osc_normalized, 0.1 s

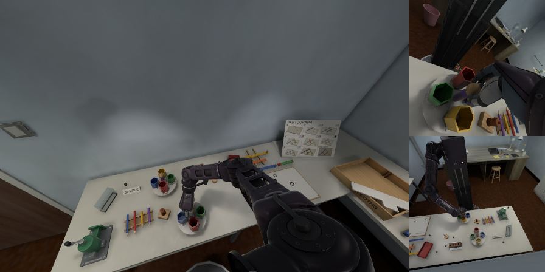R 380 -117 143, -1 0 -100, -78 63 1, 25, tips 12 20 105, 20 57 105, 5 58 105, -9 34 55, -18 33 50. Base. Head -31 42. Camera 123 -45 874, 64 -38 -67, -51 -86 0

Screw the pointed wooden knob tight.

[0.001, 0.002, -0.002, -0.003, -0.005, -0.156, 0.81, 0.003, 0.030, -0.010, 0.000, -0.013, -0.003, 0.001, -0.015, -0.003, 0.000, -0.001, -0.008, 0.000, 0.000, 0.000, 0.000, 0.000, 0.000, 0.000, 0.000]
